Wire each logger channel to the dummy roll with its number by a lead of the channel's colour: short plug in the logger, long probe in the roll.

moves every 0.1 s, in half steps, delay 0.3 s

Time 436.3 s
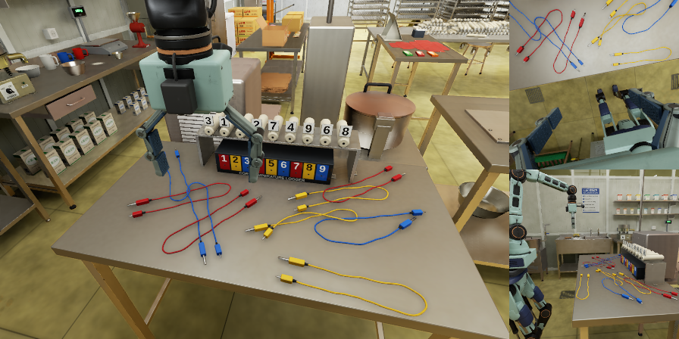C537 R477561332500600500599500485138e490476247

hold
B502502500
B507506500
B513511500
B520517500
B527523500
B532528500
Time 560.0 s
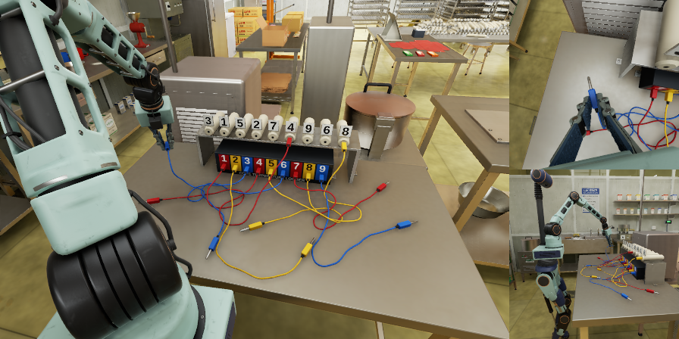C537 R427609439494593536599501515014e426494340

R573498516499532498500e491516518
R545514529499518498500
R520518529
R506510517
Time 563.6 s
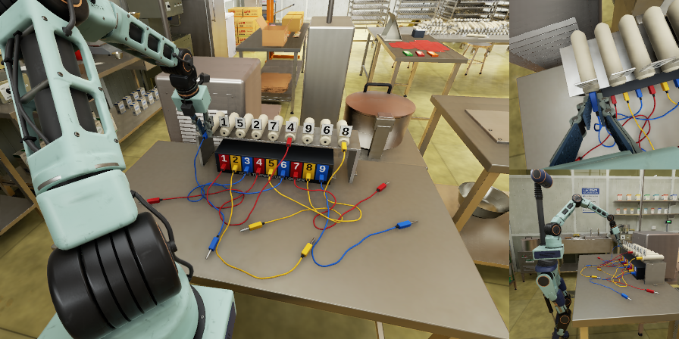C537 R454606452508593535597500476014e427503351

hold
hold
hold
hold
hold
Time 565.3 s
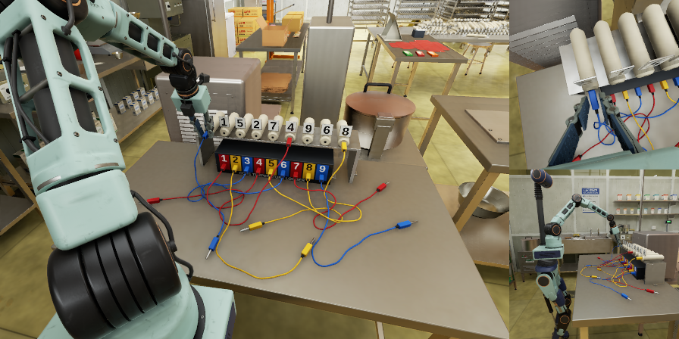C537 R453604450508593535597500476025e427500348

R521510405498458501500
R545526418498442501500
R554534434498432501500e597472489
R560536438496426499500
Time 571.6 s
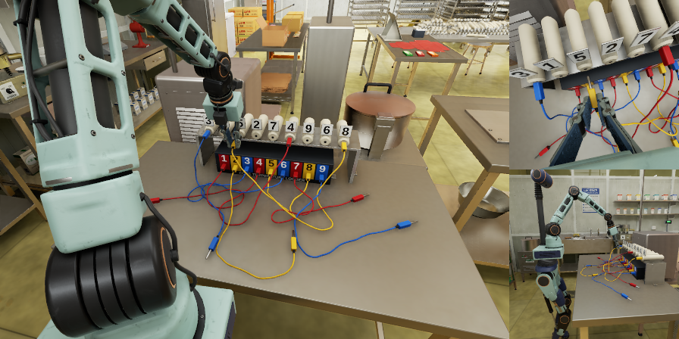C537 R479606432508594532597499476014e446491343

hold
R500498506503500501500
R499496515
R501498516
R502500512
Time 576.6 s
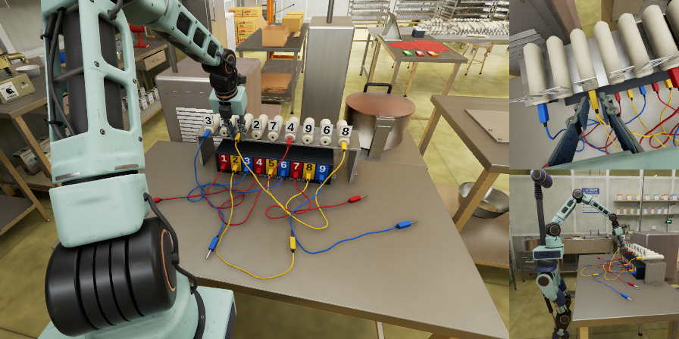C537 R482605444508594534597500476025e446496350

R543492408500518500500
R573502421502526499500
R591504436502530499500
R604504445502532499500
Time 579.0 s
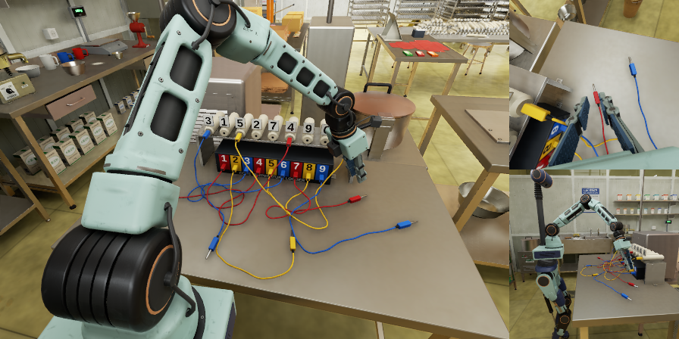C537 R573625404542590515534500406025e478514364

hold
R500500500
hold
R502502499
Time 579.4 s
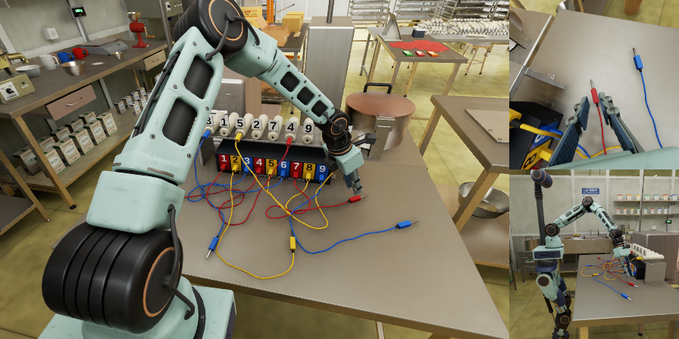C537 R573633404542589515535500406025e480516365

R500518500
R500536500
R502550499
R500552500
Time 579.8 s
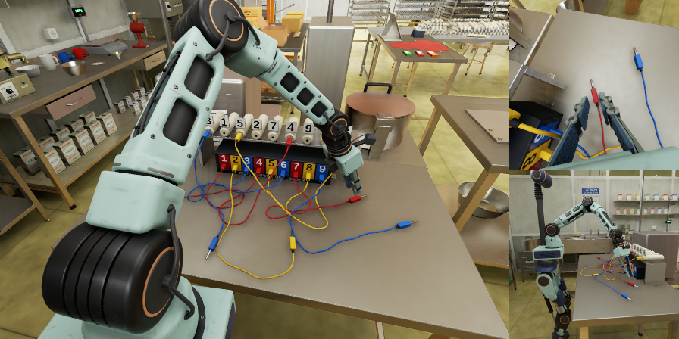C537 R573634404542589516535500406025e481517365

R499542498502502499500
R499526498
R497512499500500500500
R500504500
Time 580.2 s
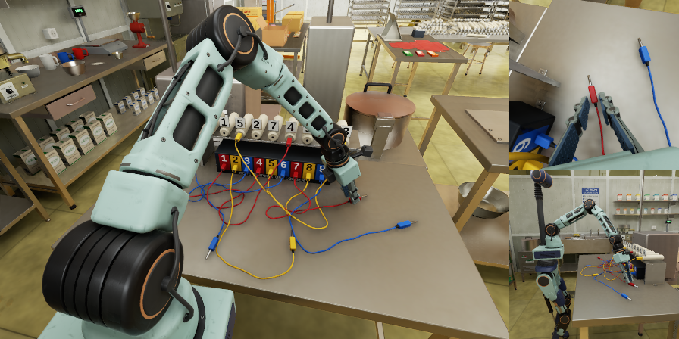C537 R573644404542589515534500406025e485522367

R500504500500500500497
R500504500500500500490
R500504500498500501477
R500504500
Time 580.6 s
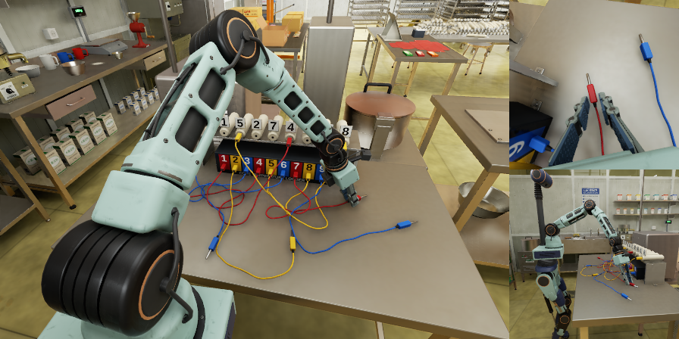C537 R573645404543589516534500406023e485523367

hold
hold
hold
R499486492
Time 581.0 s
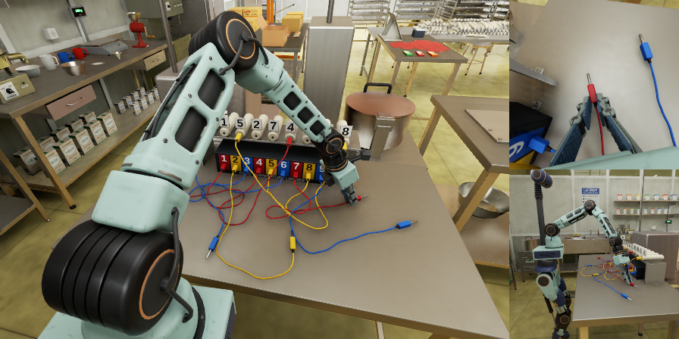C537 R573645404543589515534500406014e485523368

R497464484
R496430474
R491408467
R491392461
R490390457500500500500
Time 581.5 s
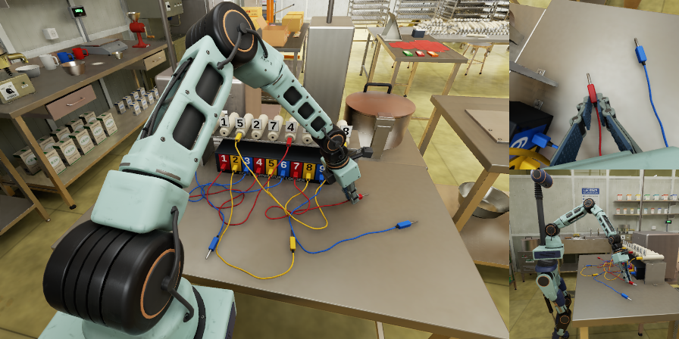C537 R572638401543589515534500406014e483517364

R485390454500498500500e455430447
R474398452498494501500e453432440
R451416447498484501500e455428422
R425442445500476500500
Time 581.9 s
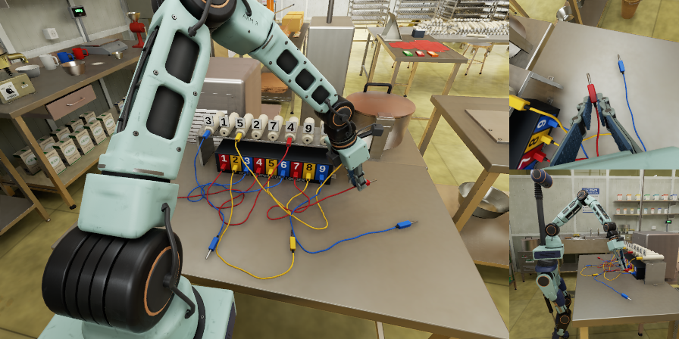C537 R570618393543589516535501406014e477504356

R403470454500466500500
R390488467498458501500
R386498491498454501500
R384500517499452503500
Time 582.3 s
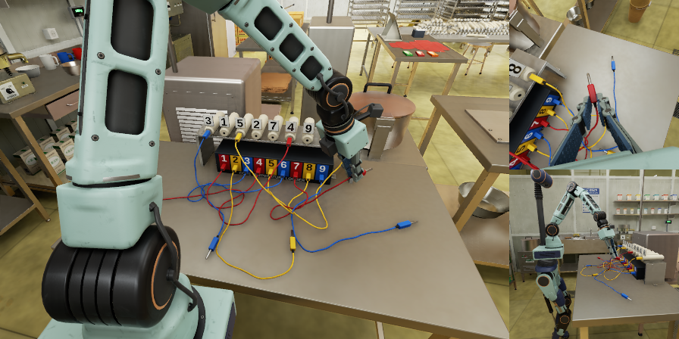C537 R557602382541589523548501412014e467488339

R387500541499452503500
R395498560500452500500
R407498577500456500500
R418498590501458502500
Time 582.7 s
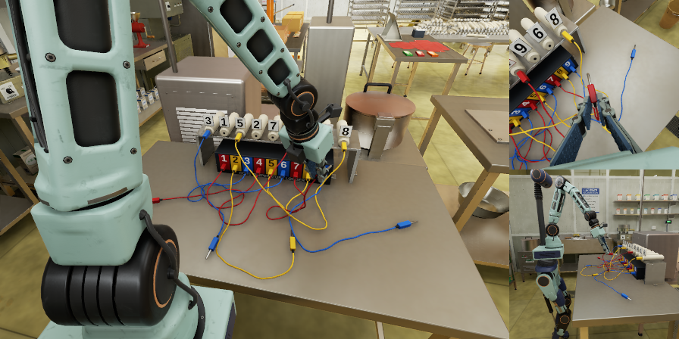C537 R533601382531589535574500433014e464479318

R429498599501462502500
R443500601501468502500
R459508598503474501500
R474518588503482501500e508528563
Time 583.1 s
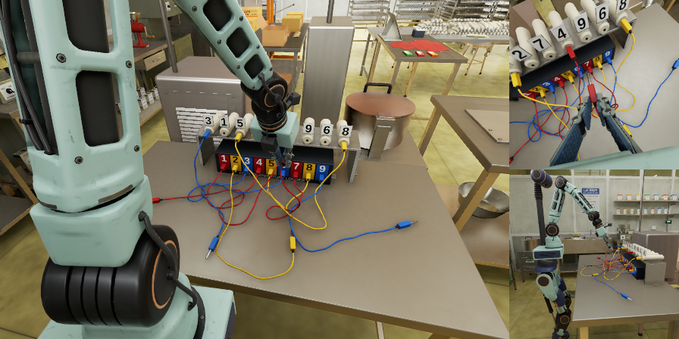C537 R514601399519589542592499460014e463478318

R492522566503492501500e507526554
R502520544
R506512519
R504504505
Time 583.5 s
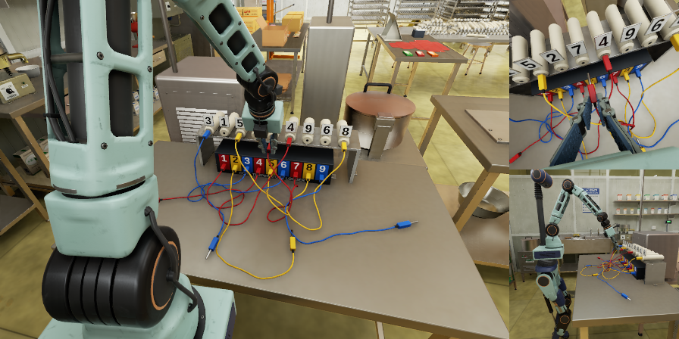C537 R506604420511589545597500477014e464484333

hold
hold
R503502508500498500500
R503502516502498499500
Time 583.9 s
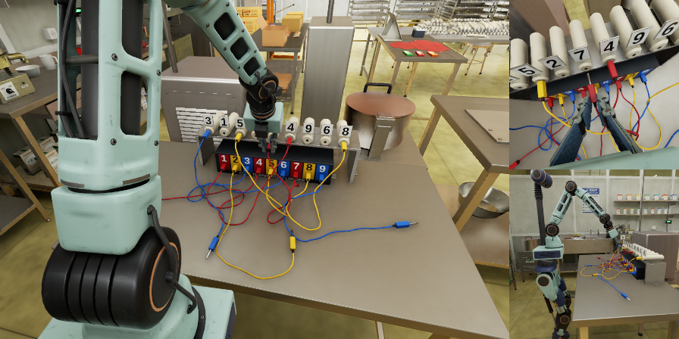C537 R507605423511588546597500477014e465486335

R504502518
R502502514
R502500514
R503500516
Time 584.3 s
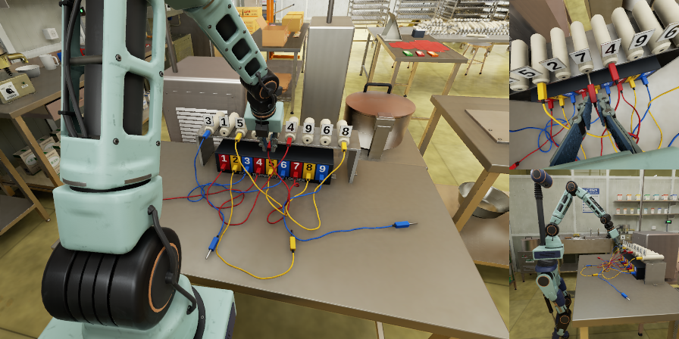C537 R508606426511588547597500477014e466487337

R504500520
R506500523
R505498528502500499500
R506498532
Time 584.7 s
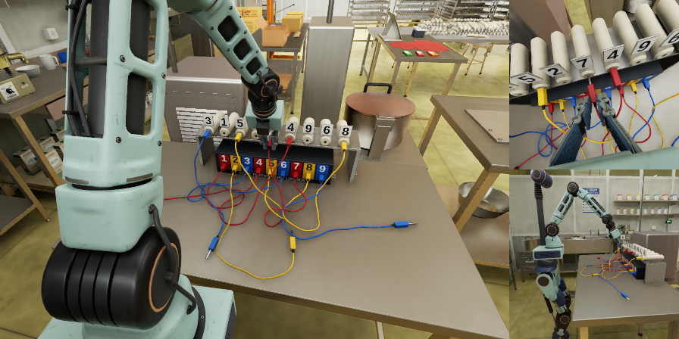C537 R508606429511588547597500477014e466488340

R507498535506500498500
R509498539
R508500537
R507498534
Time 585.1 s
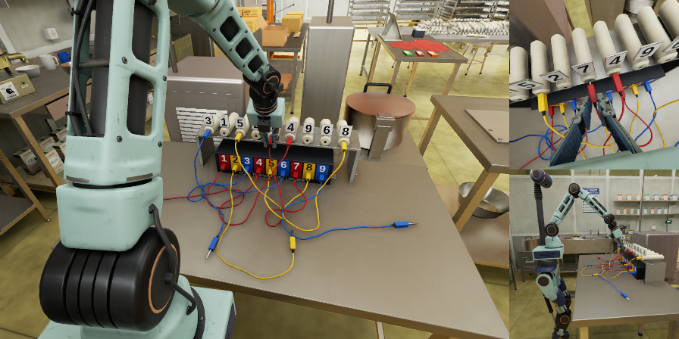C537 R509606432510588546597500477014e466490342

R507500535
R507500535
R505500528
R504500518
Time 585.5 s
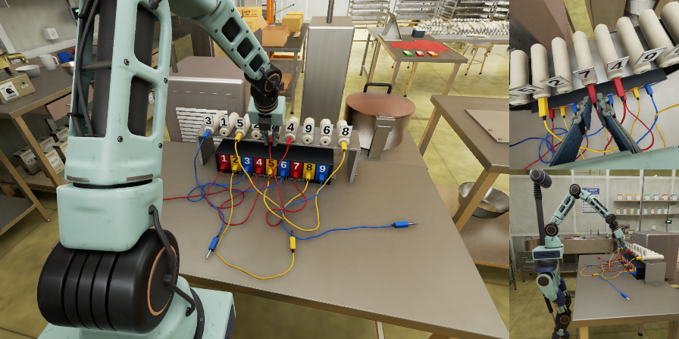C537 R510606434510589545597501478014e466491344

R501500508504500499500
R501500502
R500500500
hold
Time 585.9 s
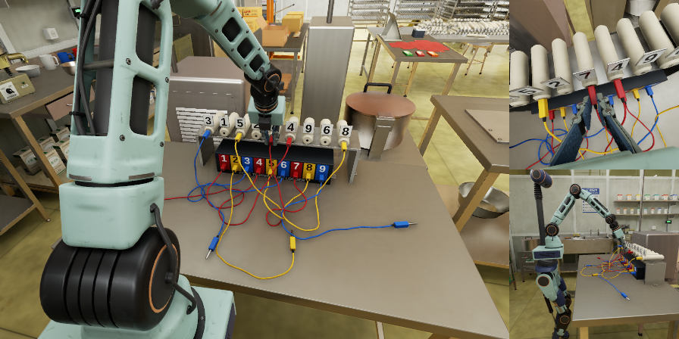C537 R510606435510588546597500477014e466491344

hold
R501500502500500500511
hold
hold
hold
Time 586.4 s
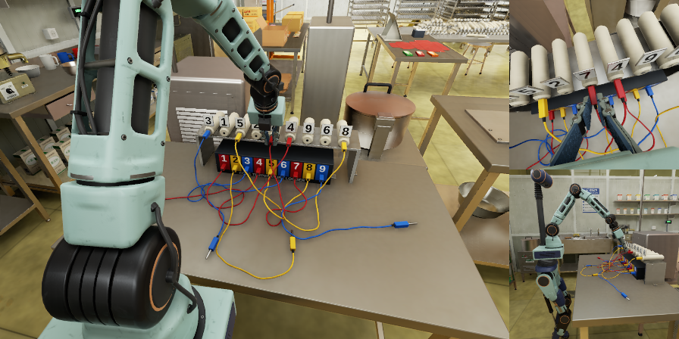C537 R510606434511588547597500478014e466491343

hold
hold
hold
R497484491
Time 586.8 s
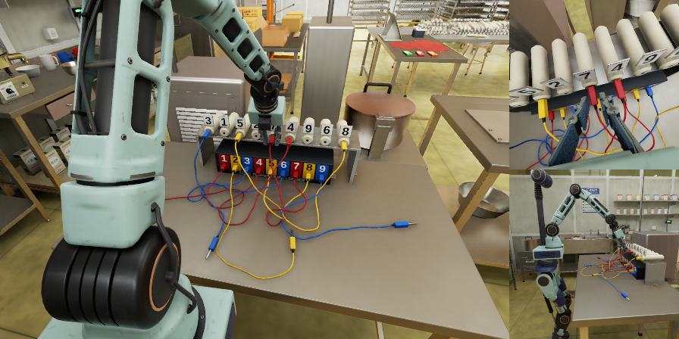C537 R510606435511588547597500477025e466491343

R494470475
R488464445
R484472419
R488494407496498499500
R498518406492498501500
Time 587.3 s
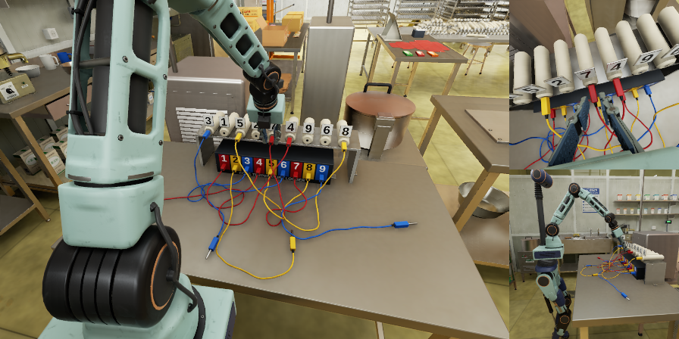C537 R509603432511588547597500478025e465488340

R510536415490496501500
R518542420489496504500
R522544425489496504500e516502499
R521544430488496502500
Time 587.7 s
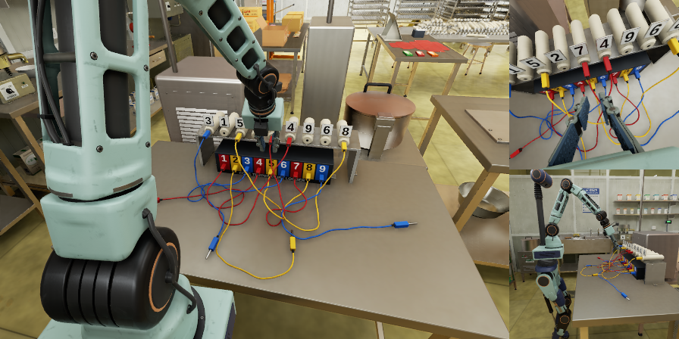C537 R507602411510589544598499479025e465481325

R519546430488494502500
R521546430488494502500
R522546427488496502500
R520544426488496502500
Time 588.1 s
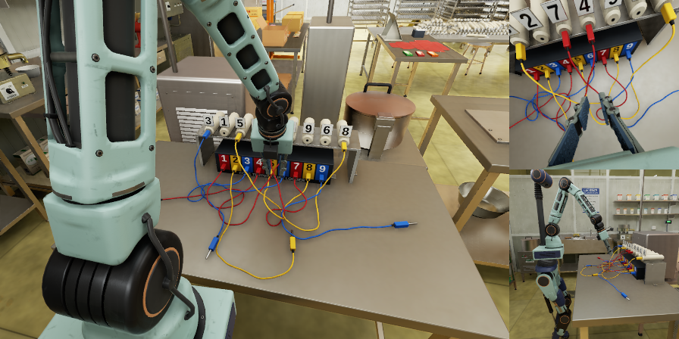C537 R511611395507592538598500482025e470481325

R521544428488496502500
R521546428486494502500
R521544430487496500500
R519542430487496500500
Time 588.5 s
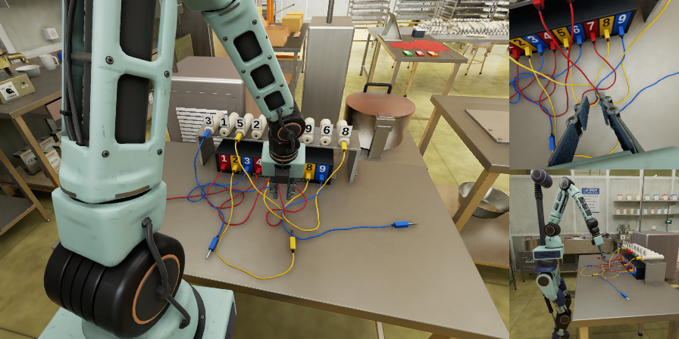C537 R515620382505595531599500485025e474482325

R515534444492496501500
R511524463494498500500
R504512482
R501502496
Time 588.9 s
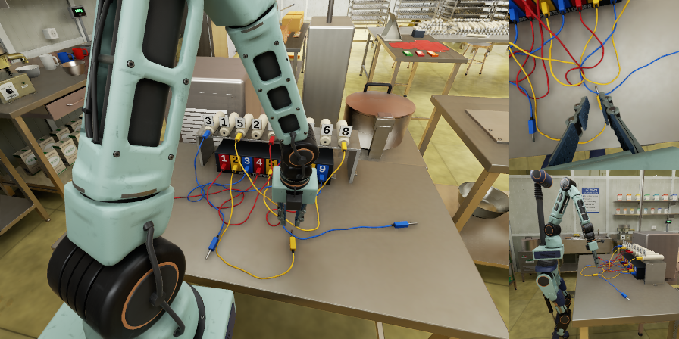C537 R519629366503597523599500489025e482485327

R500500500
hold
R500504500
R501520502499498503500
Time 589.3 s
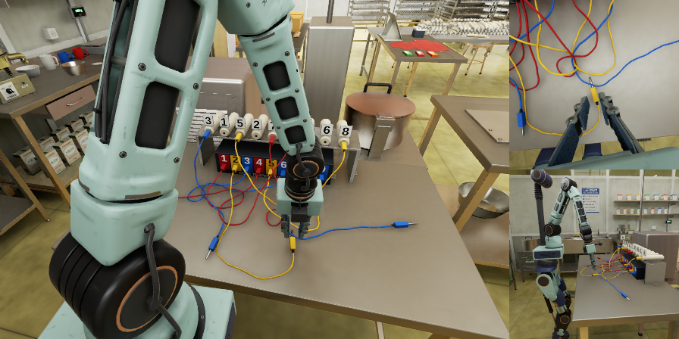C537 R520632361503598520599499490025e485486327

R501538502
R501552502
R500554500
R500540500e544526506
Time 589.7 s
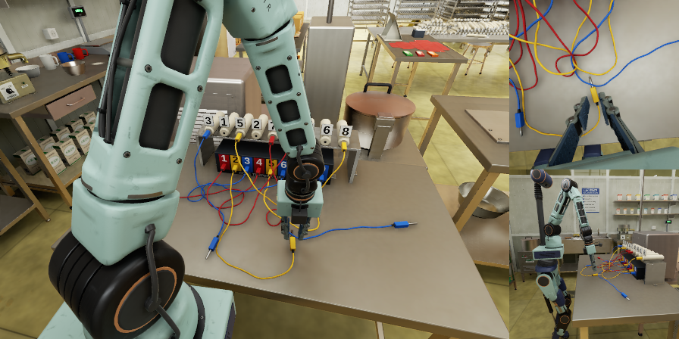C537 R520637362501598519600500491025e489489329

R501524502e528516503
R501510502
R500504500
hold
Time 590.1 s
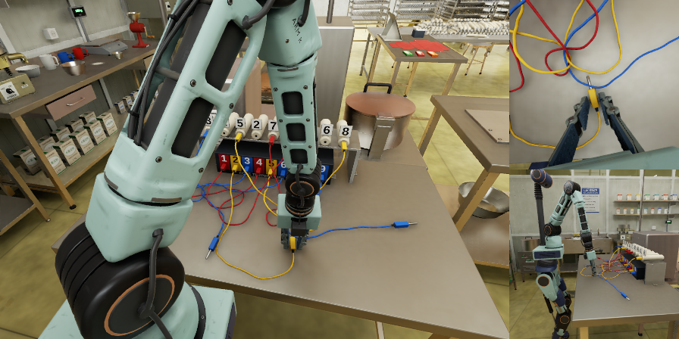C537 R521646362501598519600500491025e498494331

R500506500500500500490
R500506500500500500490
R500506500500500500490
R501504502500500500492
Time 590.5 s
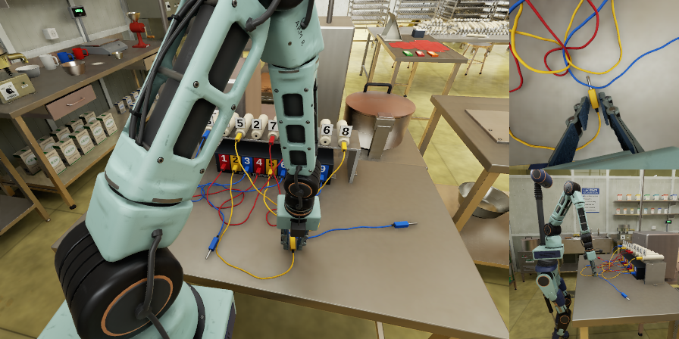C537 R521646362502598520600500491025e499494330

R501504502500500500493
R501504502500500500493
R500504500500500500493
hold
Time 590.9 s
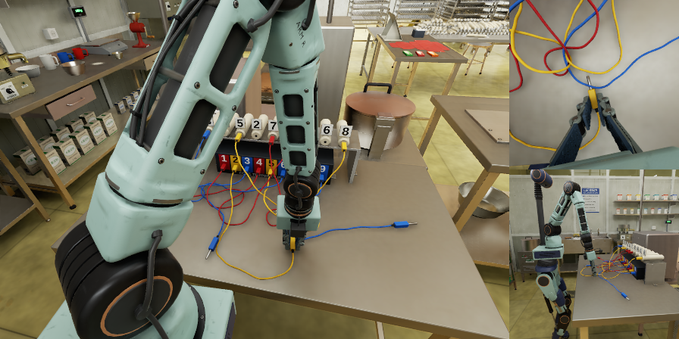C537 R520646362502598520600500491014e499494330

hold
R501500497490500501500
R501496496482500502500e428506570
R500490494475500502500
R499484490467500502500e411518576
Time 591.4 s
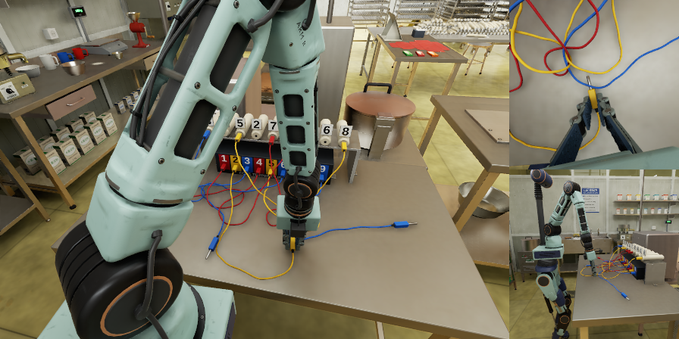C537 R521646362502598519600500491014e499494330

R500478487459500503500e412528577
R502468487458500501500e420528564
R503438491e443488506
R499410498501500497500e460450448
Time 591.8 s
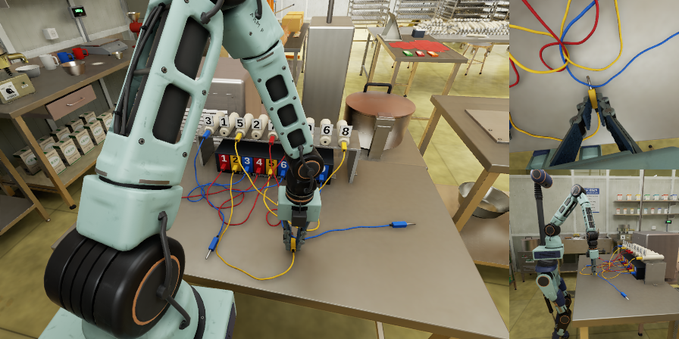C537 R520643360498600495600502491014e479498349

R489400516515502499500
R476408544519504500500
R467430574518504498500
R459454592514506498500
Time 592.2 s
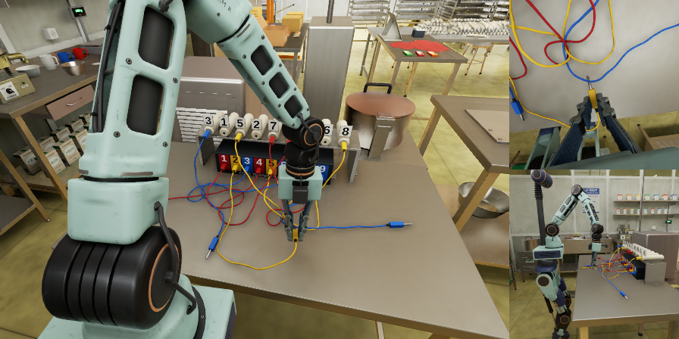C537 R520628359499599489600500491014e470494347

R453466602513506500500
R453470606513506500500
R456472603515506499500
R455472601515506499500
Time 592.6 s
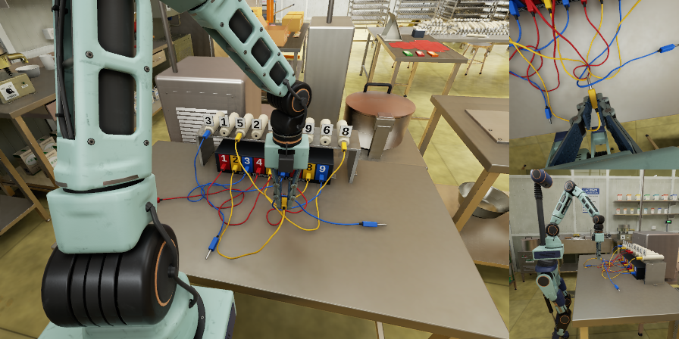C537 R511614378500600501599500486014e461485335

R454470604514506498500e470508516
R453470602514506498500e466512519
R453472602514506498500e471514520
R459476600512506498500
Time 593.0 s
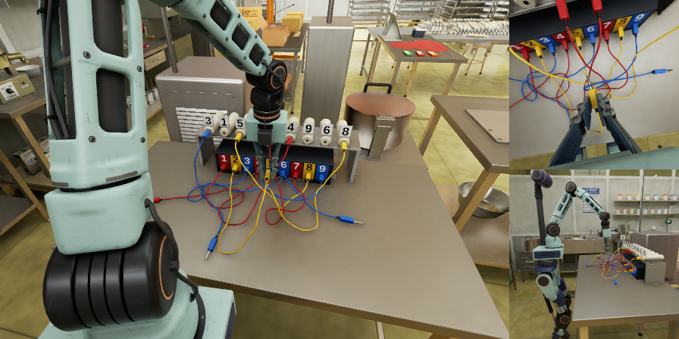C537 R503608397501600509598500482014e457486337

R470492594510506499500
R485508581
R499516559
R506518536504500501500
